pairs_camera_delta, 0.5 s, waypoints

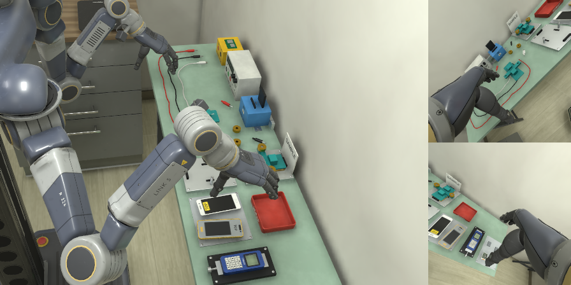R 58 98 987, -10 68 72, 97 -10 23, 96, tips 15 -12 123, 21 106 124, 4 106 125, -13 107 122, -28 104 102. L -189 -238 1495, -10 68 72, -100 -9 -5, 96, tips 15 12 123, 21 -106 124, 4 -106 125, -13 -107 122, -28 -104 102. Base. Camera 1957, 9 -69 -72

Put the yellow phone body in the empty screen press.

R: position x=-2 y=-1 z=-2 rotation rx=-0.1 ry=+0.1 rz=-0.1 | L: position x=-2 y=+0 z=+0 rotation rx=-0.2 ry=+0.1 rz=-0.2 | base forward=+70 left=-49 turn_left=-0.3
